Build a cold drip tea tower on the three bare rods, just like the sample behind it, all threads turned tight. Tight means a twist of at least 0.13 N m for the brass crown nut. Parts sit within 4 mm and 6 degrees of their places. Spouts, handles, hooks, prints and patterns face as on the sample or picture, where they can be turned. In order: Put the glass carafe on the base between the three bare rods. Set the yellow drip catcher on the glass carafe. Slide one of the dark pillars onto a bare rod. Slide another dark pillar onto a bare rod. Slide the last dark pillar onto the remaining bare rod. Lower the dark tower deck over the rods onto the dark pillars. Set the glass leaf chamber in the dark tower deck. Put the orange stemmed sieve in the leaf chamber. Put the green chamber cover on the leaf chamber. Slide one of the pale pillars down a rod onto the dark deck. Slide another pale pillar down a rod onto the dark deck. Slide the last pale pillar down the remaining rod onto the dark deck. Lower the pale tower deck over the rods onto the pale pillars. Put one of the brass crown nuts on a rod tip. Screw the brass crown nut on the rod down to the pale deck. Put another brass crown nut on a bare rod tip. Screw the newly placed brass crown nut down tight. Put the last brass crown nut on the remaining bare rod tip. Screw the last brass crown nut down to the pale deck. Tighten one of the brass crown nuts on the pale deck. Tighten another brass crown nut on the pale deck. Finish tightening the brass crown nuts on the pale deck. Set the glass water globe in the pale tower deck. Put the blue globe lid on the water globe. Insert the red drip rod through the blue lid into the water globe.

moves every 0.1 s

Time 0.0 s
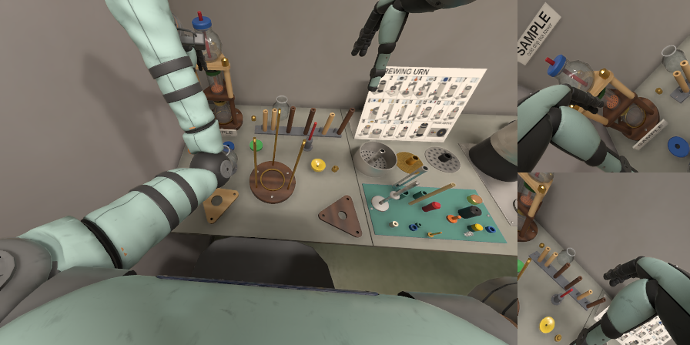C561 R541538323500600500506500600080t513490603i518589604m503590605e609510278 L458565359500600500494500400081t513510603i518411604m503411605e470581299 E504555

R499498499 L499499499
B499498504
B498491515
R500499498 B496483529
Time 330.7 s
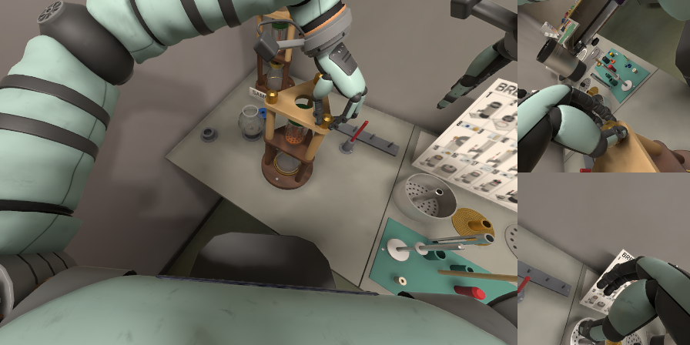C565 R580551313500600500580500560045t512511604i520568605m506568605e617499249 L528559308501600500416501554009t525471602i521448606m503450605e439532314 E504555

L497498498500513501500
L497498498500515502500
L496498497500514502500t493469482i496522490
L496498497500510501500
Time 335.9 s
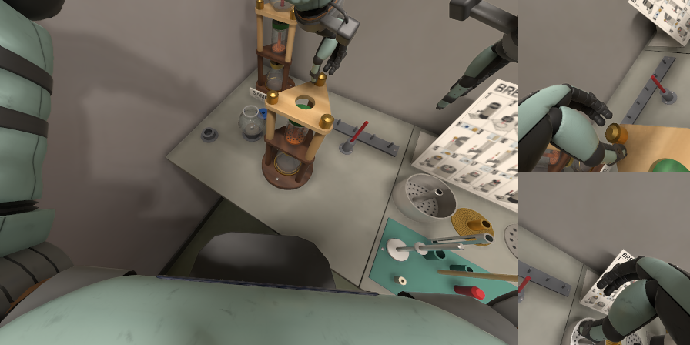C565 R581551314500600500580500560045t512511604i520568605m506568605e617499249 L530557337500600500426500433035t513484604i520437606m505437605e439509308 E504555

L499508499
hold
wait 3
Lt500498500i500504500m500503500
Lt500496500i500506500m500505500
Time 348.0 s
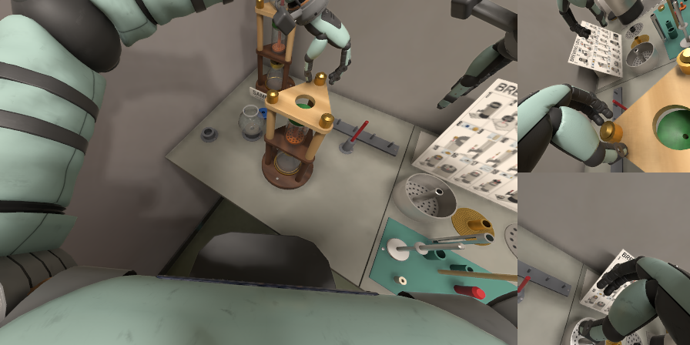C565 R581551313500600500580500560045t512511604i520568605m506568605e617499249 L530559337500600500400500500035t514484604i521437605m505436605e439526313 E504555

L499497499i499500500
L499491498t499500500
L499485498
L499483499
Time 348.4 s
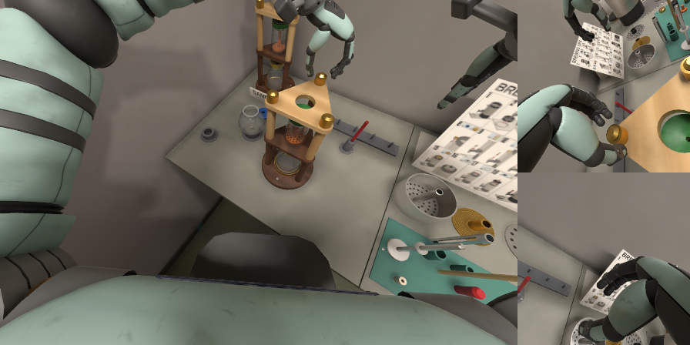C565 R581551313500600500580500560045t512511604i520568605m506568605e617499249 L530556336500600500400500500035t513484604i520437605m505437605e440525313 E504555

L499484499
L498490499
hold
hold
hold
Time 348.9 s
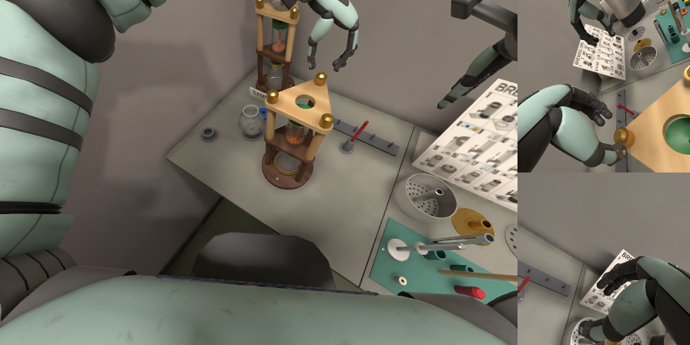C565 R581551313500600500580500560045t512511604i520568605m506568605e617499249 L530552337500600500400500500035t513484604i520437605m505437605e440523312 E504555

L497496498500495501500
L496494497500489501500
L494493496501485500500e490485496
L493493495501483500500e489480494
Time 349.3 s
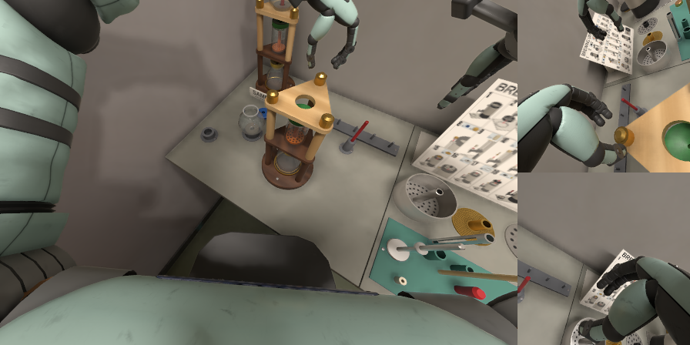C565 R581551313500600500580500560045t512511604i520568605m506568605e617499249 L528550336500600500401500485035t513484604i520437605m505437605e437518311 E504555

L492494495500482500500e489481493
L492494496500481500500e491483493
L492495496500481500500
L493496496500481501500
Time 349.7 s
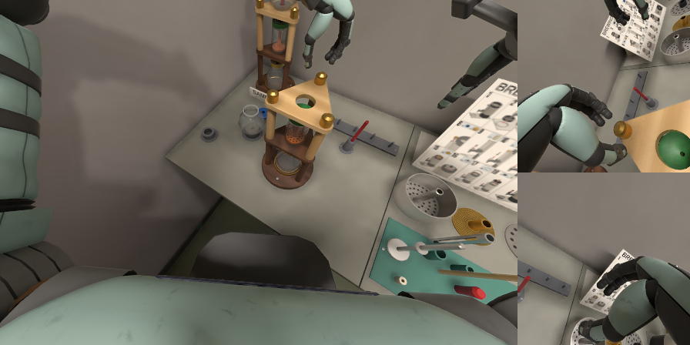C565 R581551313500600500580500560045t512511604i520568605m506568605e617499249 L526548334500600500409500458035t513484604i520437605m505437605e433509308 E504555

L493496496500481501500
L492496495500482500500
L491496496500482500500
L491497496500481500500
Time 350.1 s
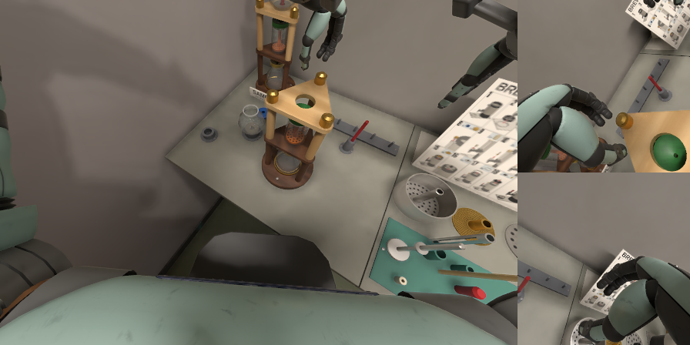C565 R581551313500600500580500560045t512511604i520568605m506568605e617499249 L523547333499600500423499437035t513484604i520437605m505437605e432501303 E504555

L491497496500481500500
L490497496500481500500
L490497496500481500500
L490497496500481500500
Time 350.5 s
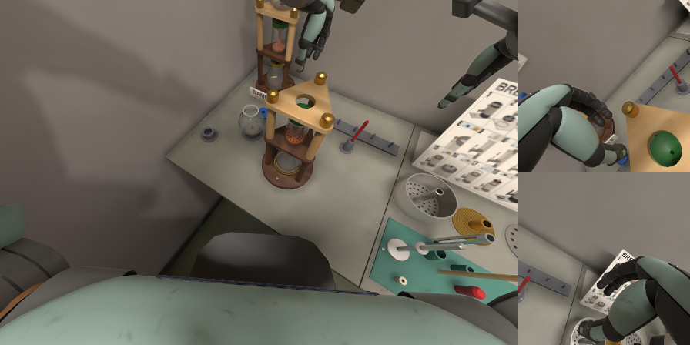C565 R581551313500600500580500560045t512511604i520568605m506568605e617499249 L519547332499600499448499415035t513484604i520437605m505437605e433494299 E504555

L490497495500482500500
L490497495500482500500
L489497495500481500500
L489497494500481500500
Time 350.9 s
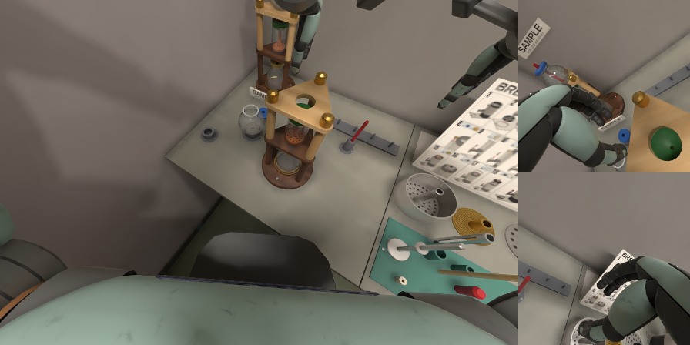C565 R581551313500600500580500560045t512511604i520568605m506568605e617499249 L514546330500600499474499403035t513484604i520437605m505437605e436487294 E504555

L490497494500481500500
L490497493500482500500
L490498493501482500500
L489498493501481500500
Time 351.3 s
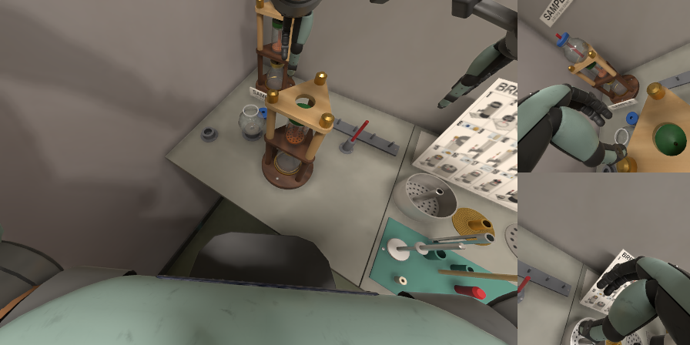C565 R581551313500600500580500560045t512511604i520568605m506568605e617499249 L510546328501600500503500400035t513484604i520437605m505437605e440481288 E504555

L489498493500481501500
L489498493500481501500
L490500492500482500500
L490502492500483500500
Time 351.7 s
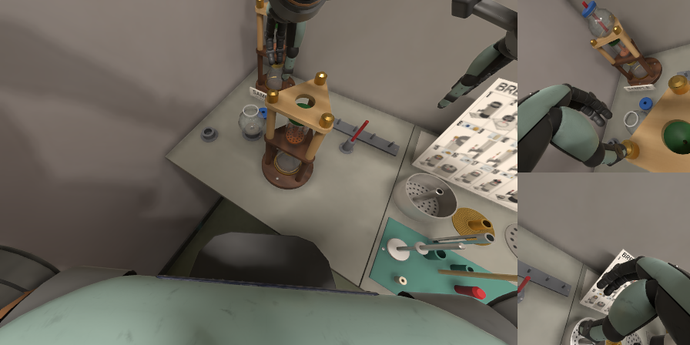C565 R581551313500600500580500560045t512511604i520568605m506568605e617499249 L506546325501600500532500405035t513484604i520437605m505437605e445476282 E504555

L492508494500487501500
L495513496500491501500
L497517498
L498519499
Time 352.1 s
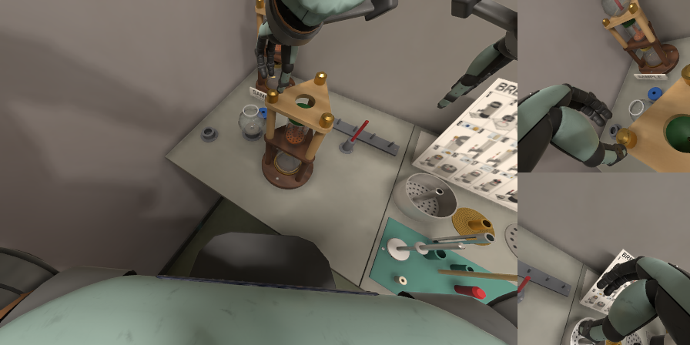C565 R581551313500600500580500560045t512511604i520568605m506568605e617499249 L504552324500600500545500411035t513484604i520437605m505437605e450476281 E504555

L498518499
L499515499
L499507499
L499501498
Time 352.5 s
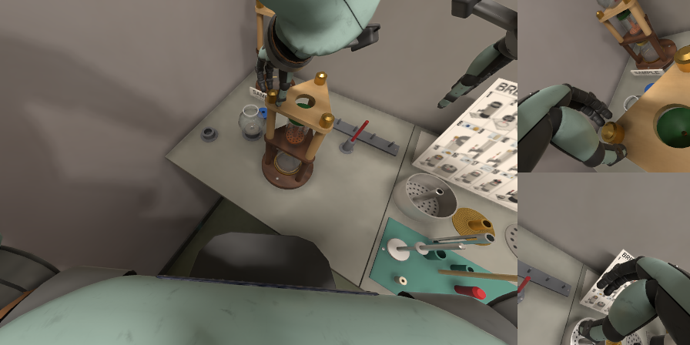C565 R581551313500600500580500560045t512511604i520568605m506568605e617499249 L504558324499600500545500411035t513484604i520437605m505437605e452478283 E504555

hold
hold
Lt500498500i500502500m500502500
Lt500496500i500504500m500505500
L499499499t500496500i500504500
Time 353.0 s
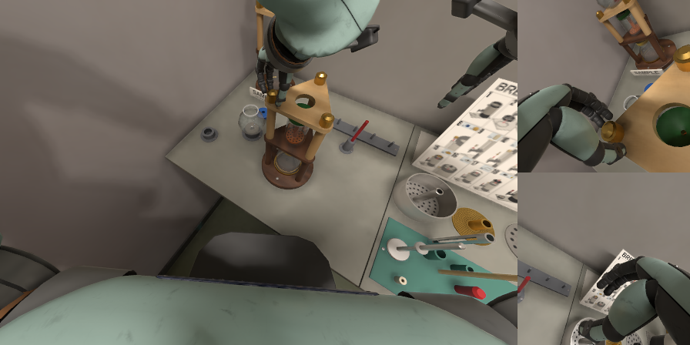C565 R581551313500600500580500560045t512511604i520568605m506568605e617499249 L504558323500600500545500411030t513482604i520440605m505440605e452478283 E504555

Lt500496500i500504500m500505500
Lt500496500i500504500m500505500
Li500504500m500505500
Lt500496500i500504500m500505500
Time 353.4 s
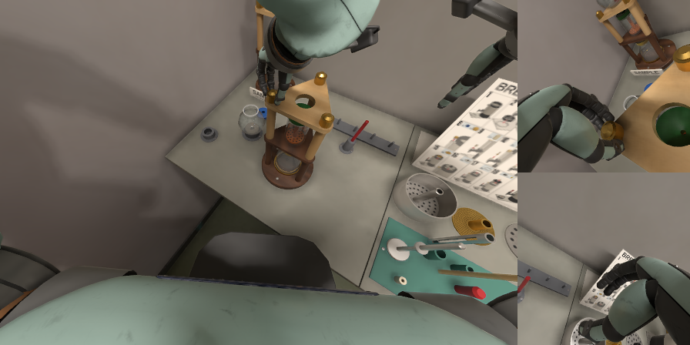C565 R581551313500600500580500560045t512511604i520568605m506568605e617499249 L504558323500600500545500411022t513479604i520444605m505445605e452478283 E504555

Lt500496500i500504500m500505500
Li500505500m501500500
Lt500494498i499503499m500503498
Lt502480493i498509497m500510495
Lt503470486i497514494m499516492
Lt502476491i498512496m499512495
L499498499500505499500i498513496m499513495
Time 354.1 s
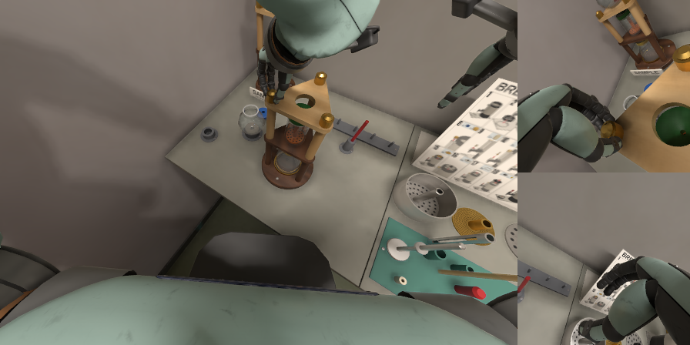C565 R581551313500600500580500560045t512511604i520568605m506568605e617499249 L504559323500600500545500411016t513475604i520446605m505447605e452478283 E504555

L499499499500510499500
L498499499500512500500
L499499498500513500500
L499499499500513500500t501474489i498514495m500513494
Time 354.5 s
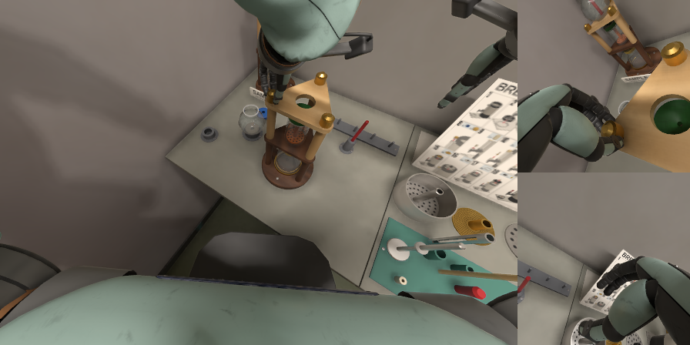C565 R581551313500600500580500560045t512511604i520568605m506568605e617499249 L504558323500600500529500404015t515475604i519446605m504448605e446479285 E504555

L499499499500512500500
L500499499500512500500t499471487i498516494m501514493
L500499499500512500500t499468485i498518493m501515492
L500499499500507499500t498467484i498519492m501516492
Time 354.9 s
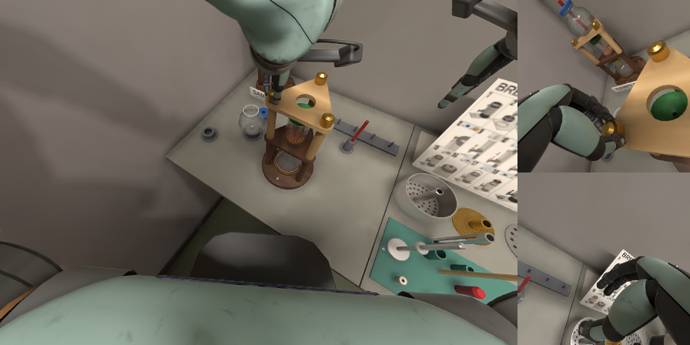C565 R581551313500600500580500560045t512511604i520568605m506568605e618499249 L504559324499600500511500401015t519475604i519446605m505449605e441481288 E504555

hold
L503498498500501500500t495467483m499515492
L504498498
Lt492466483i498518493
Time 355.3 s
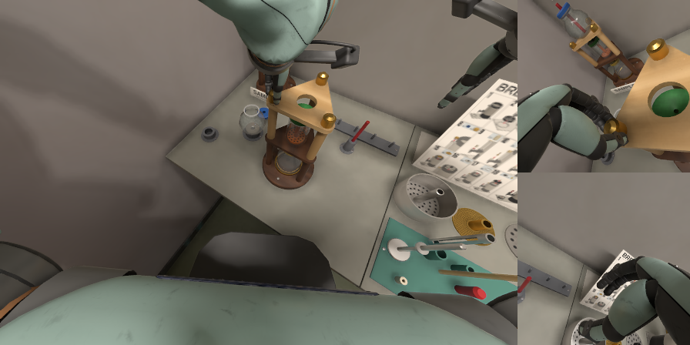C565 R581550313500600500580500560045t512511604i520568605m506568605e618499249 L503559323499600500509501400015t521476604i520446605m507449605e440481288 E504555

L504498498500502499500t493464481i497519492m497516491
L504499498500507499500t493463480
L504499498500513499500t493462479m497517491
L504498498499516499500t492463479i498520491
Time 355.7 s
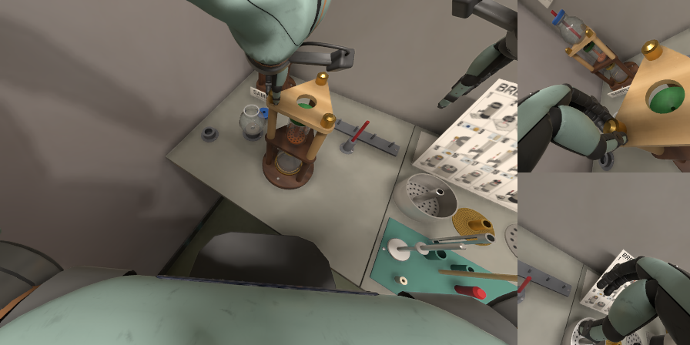C565 R581550313500600500580500560045t512511604i520568605m506568605e618499249 L503559323499600501503501400015t521475604i519446605m507449605e437482289 E504555

L503499498500516500500
L500499499500515500500t493466481i498523490m503515491
L499498500499514499500t493467481i495518492m504516490
L500498500500510499500
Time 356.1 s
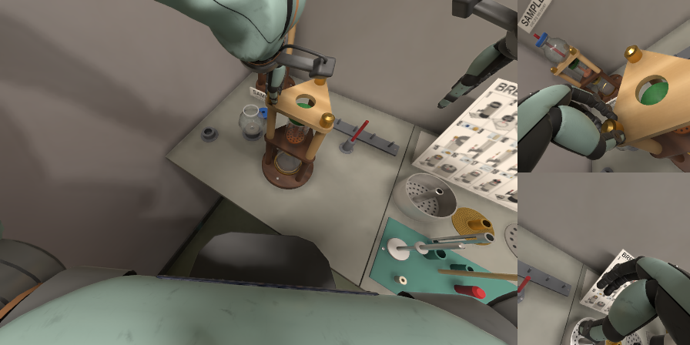C565 R581550313500600500580500560045t512511604i520568605m506568605e618499249 L503559324499600500478500403012t521473603i524446605m504450605e430486292 E504555

Lt489466481m500517490
hold
Lt486466481i495521492m500516491
L504498499499502499500
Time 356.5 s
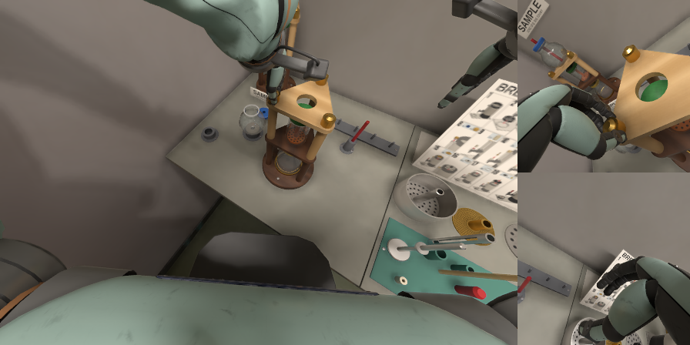C565 R581550313500600500580500560045t512511604i520568605m506568605e618499249 L504559323499600501474501403013t520473603i523445605m504450605e429487292 E504555

L503498499499506499500
L499498501500511499500t492467481i493516493m504519488
L499498501500514499500
L500498501499514500500
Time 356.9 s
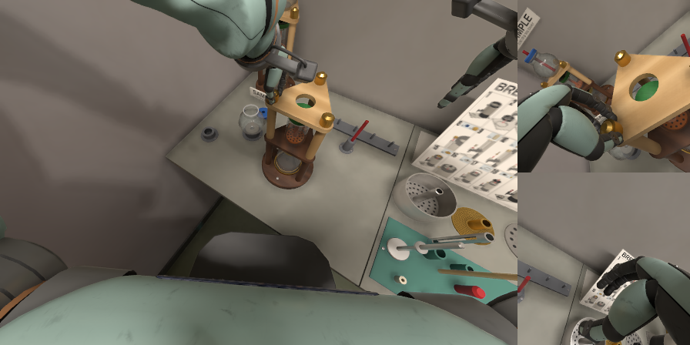C565 R581551314500600500580500560045t512511604i520568605m506568605e618499249 L504559323500600501461501408011t517472603i523445605m501450605e425490294 E504555

L502498501499514500500t491468482i494522491
L503498500500514499500i495524490m502517489
L503498499500509499500
Lt488467481m501515490
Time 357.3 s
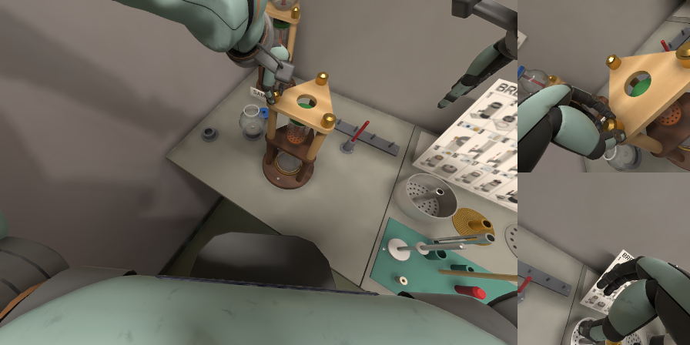C565 R581550313500600500580500560045t512511604i520568605m506568605e618499249 L504559323500600501447501415011t521472603i521444606m502452604e420493295 E504555

hold
hold
Lt492472486i497519493m500511493
Lt495491497i499507498m500504498
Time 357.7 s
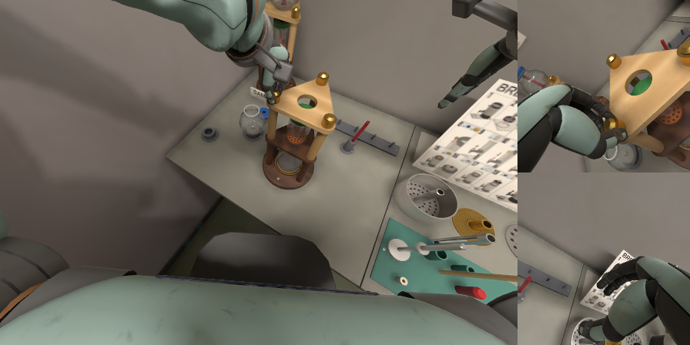C565 R581550313500600500580500560045t512511604i520568605m506568605e618499249 L503559324500600501446501416011t524472603i522444606m504453604e420493295 E504555

Lt498500500i500499500m499499500
Lt499501500i499498500m500498500
Lt498502500i499498500m500497500
Lt498502500i499498500m500496500
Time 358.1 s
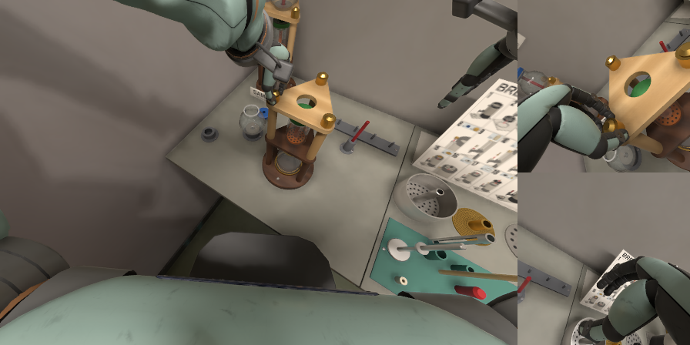C565 R581551313500600500580500560045t512511604i520568605m506568605e618499249 L504559323500600501446501416015t524474603i522442606m502451604e420494295 E504555

Lt496506501i499495500m500491501
Lt492511501i499493500m500484501
Lt491510501i499496500m503484500
Lt493506501i499499500m503491500
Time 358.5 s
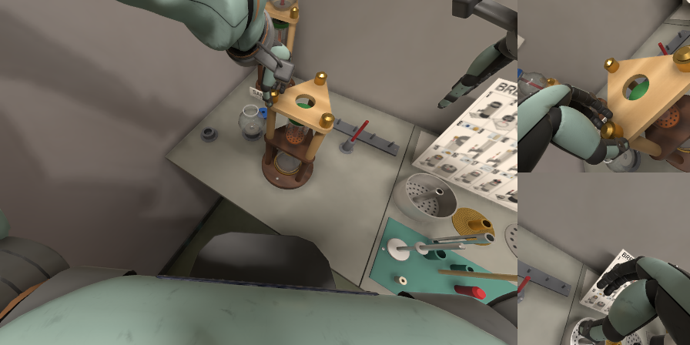C565 R581551313500600500580500560045t512511604i520568605m506568605e617499249 L504558323500600501446501416030t519481604i521437606m502440605e419494295 E504555

Lm502499500
Lt498500500
L499498499
L499492498
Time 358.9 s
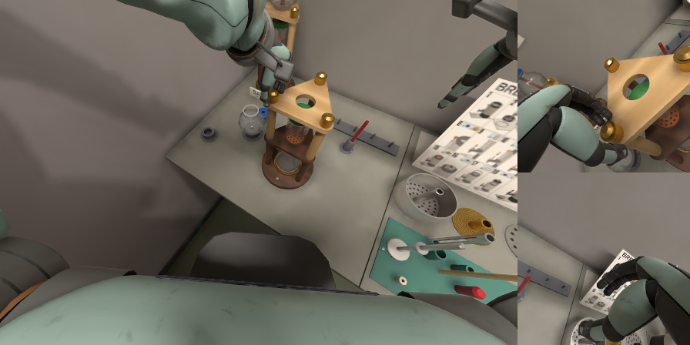C565 R581551313500600500580500560045t512511604i520568605m506568605e617499249 L504558323500600500446500416036t513485604i520437606m505436605e420494295 E504555

L499485498
L499482499
L499484499
L499490499
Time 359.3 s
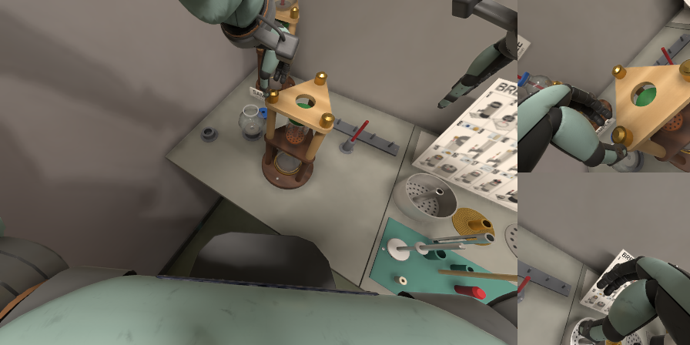C565 R581551313500600500580500560045t512511604i520568605m506568605e617499249 L504552323500600500446500416035t513485604i520437606m505436605e419491293 E504555

hold
hold
hold
L494502506499499500500t500506500i500494500m501495500
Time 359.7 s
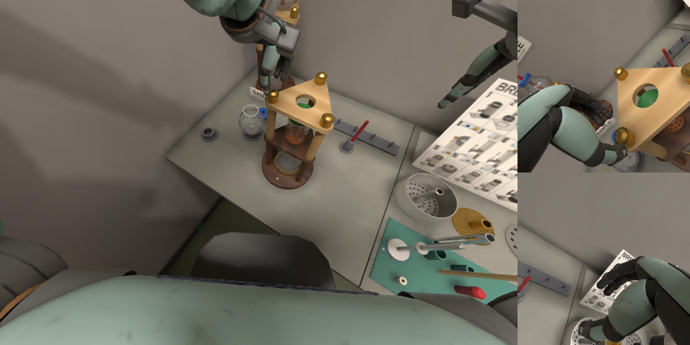C565 R581551313500600500580500560045t512511604i520568605m506568605e617499249 L504551323500600500446500416035t513485604i520437606m505436605e419491293 E504555

L489506515499496500500t500511500i500489500m501489500
L485513526499493500500t500513500i500487500m500487500
L484520535499491501500
L488526540500491501500
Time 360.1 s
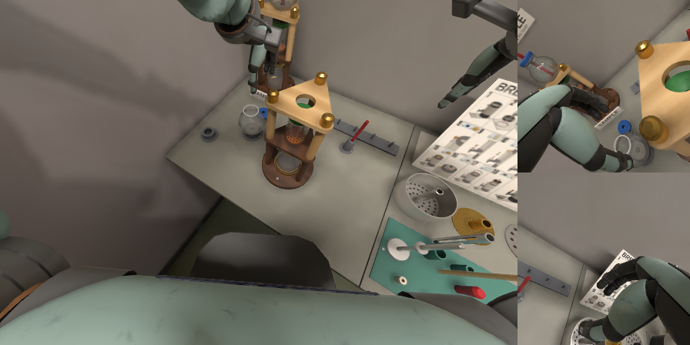C565 R581551313500600500580500560045t512511604i520568605m506568605e618499249 L498559337499600498456498410061t513497604i520424606m505424605e417496296 E504555

L492528542500491501500
L491530542501491500500e511520516
L488532539502492500500
L486537529502495499500
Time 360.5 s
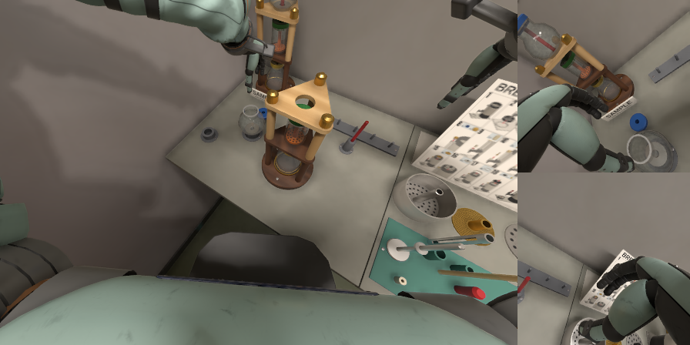C565 R581551313500600500580500560045t512511604i520568605m506568605e617499249 L493574355499600498467498406062t513498604i520423606m505423605e420505303 E504555

L486543519502497499500
L489544510502498499500
L494540504
L498530500
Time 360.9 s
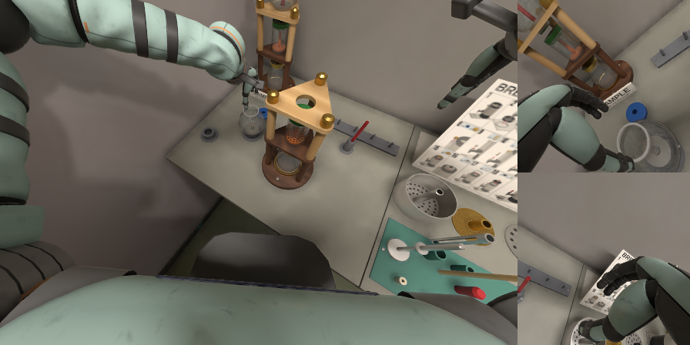C565 R581551313500600500580500560045t512511604i520568605m506568605e618499249 L490593359500600499469499405062t513498604i520423606m505423605e420517308 E504555

L499519499
L499509498
hold
hold
hold
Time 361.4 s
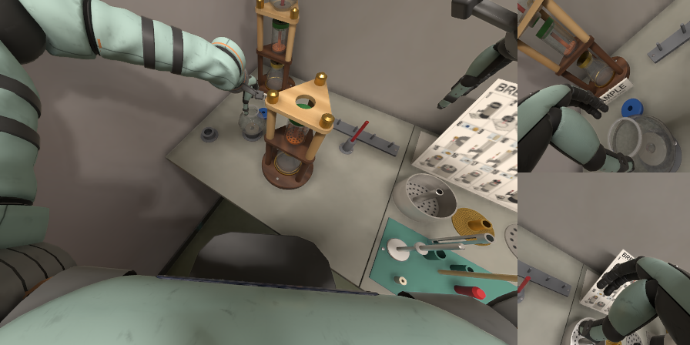C565 R581551313500600500580500560045t512511604i520568605m506568605e617499249 L490597359500600500469500405062t513498604i520423606m505423605e420521309 E504555

hold
hold
L500498500
hold
L500498499
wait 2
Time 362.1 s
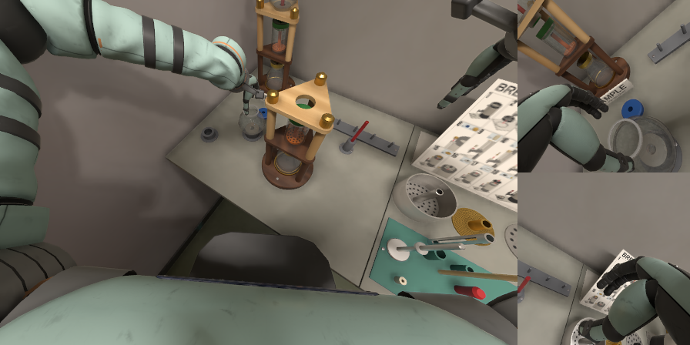C565 R581551313500600500580500560045t512511604i520568605m506568605e617499249 L490597359500600500469500405062t513498604i520423606m505423605e421521309 E504555

L499504499
L498510498
L498513498
L499513499
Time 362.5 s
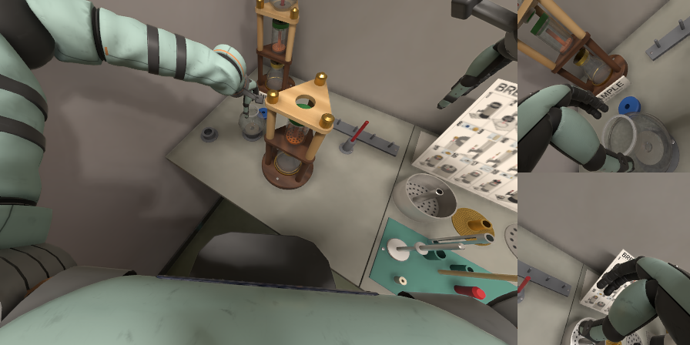C565 R581551313500600500580500560045t512511604i520568605m506568605e617499249 L490601359500600500469500405062t513498604i520423606m505423605e421524310 E504555

L499510499e503506502
L499507499e504504502
L499503499
hold
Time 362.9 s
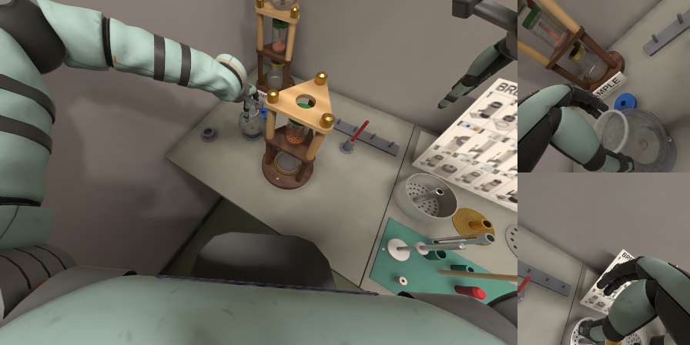C565 R581551313500600500580500560045t512511604i520568605m506568605e617499249 L490604359500600500469500405062t513498604i520423606m505423605e421525311 E504555

hold
hold
Lt500494500i500503500m500505500
L500499499
Lt500494500m500505500
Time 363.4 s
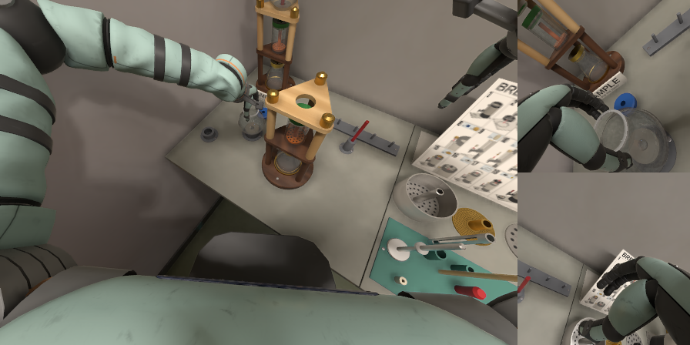C565 R581551313500600500580500560045t512511604i520568605m506568605e617499249 L490605359500600500469500405055t513494604i520426606m505427605e422525311 E504555

Lt500495500i500503500m500505500
Lt500495500i500503500m500505500
Lt499500500m500505500
Li500503500m501500500
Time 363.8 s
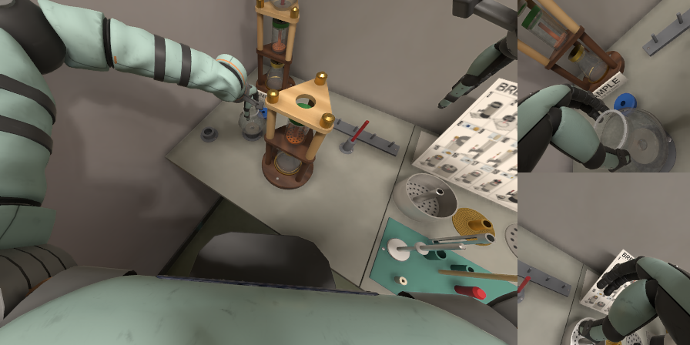C565 R581551313500600500580500560045t512511604i520568605m506568605e617499249 L490605359500600500469500405050t513492604i520428606m505431605e422525311 E504555

Li500504500
Lm500499500
Li500504500
Lt500495500i500501500m500502500
Lt501489499i500504499m500505499
Lt501483498i499507499m500508498
Lt501483498i499508499m500508498
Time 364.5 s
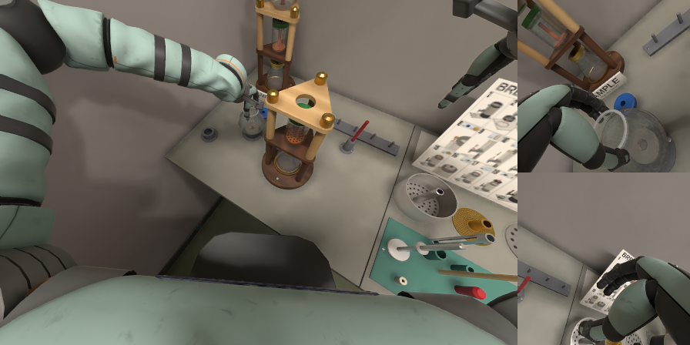C565 R581551313500600500580500560045t512511604i520568605m506568605e617499249 L490605359500600500469500405046t513490604i520431605m505431605e422525311 E504555

L499494498t501483498i499510499m500509498
L500487498
L500481499
L499477499
